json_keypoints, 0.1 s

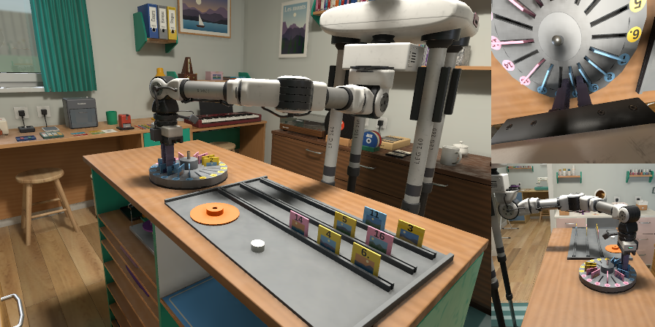R 731 -406 55, 1 0 -100, 17 98 0, 14. Base. Camera 1288 346 336, -74 -60 -29, -63 77 2
{"arm": {"points": [730.0, -405.6, 175.4, 727.8, -422.6, 55.4, 733.6, -389.3, 55.3]}, "base": [0.0, 0.0, 0.000]}

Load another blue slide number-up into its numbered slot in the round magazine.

{"arm": {"points": [730.0, -405.7, 175.9, 727.6, -423.5, 55.9, 733.8, -388.4, 55.9]}, "base": [-0.1, 0.1, 0.000]}
